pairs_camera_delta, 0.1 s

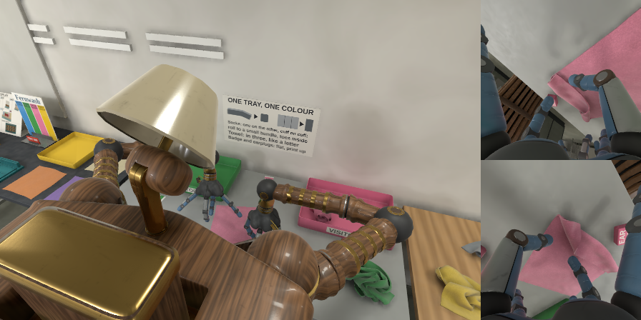R 92 336 1208, -3 80 60, -94 -23 25, 48, tips 0 -34 179, 146 0 157, 0 34 179, -146 0 157. L -147 261 1325, -4 97 23, 15 -22 96, 48, tips 0 34 179, 146 0 158, 0 -34 179, -146 0 157. Base. Camera 1908, -1 -80 -60

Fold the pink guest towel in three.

R: position x=+7 y=-19 z=+19 rotation rx=+0.0 ry=+0.3 rz=-2.0 grip=+1 thumb thumb_x=+0 thumb_y=+0 thumb_z=+0 index index_x=+0 index_y=+0 index_z=+0 middle middle_x=+0 middle_y=+0 middle_z=+0 ring ring_x=+0 ring_y=+0 ring_z=+0 | L: position x=+5 y=-10 z=+11 rotation rx=+2.9 ry=-6.6 rz=-3.7 grip=-1 thumb thumb_x=+0 thumb_y=+0 thumb_z=+0 index index_x=+0 index_y=+0 index_z=+0 middle middle_x=+0 middle_y=+0 middle_z=+0 ring ring_x=+0 ring_y=+0 ring_z=+0 | base forward=+0 left=+0 turn_left=+0.0
